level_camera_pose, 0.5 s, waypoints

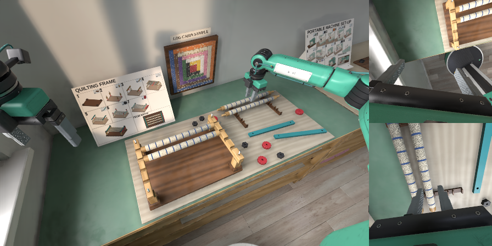R 314 592 695, 0 100 -1, 37 0 -93, 31. L -308 283 218, -1 100 0, 100 1 -6, 110. Base. Camera 709, -4 75 67, 100 5 0
R578648424500600499537500407031 L423571305499600500600501494110 B500500500

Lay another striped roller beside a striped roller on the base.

R587655431500600499538499407031
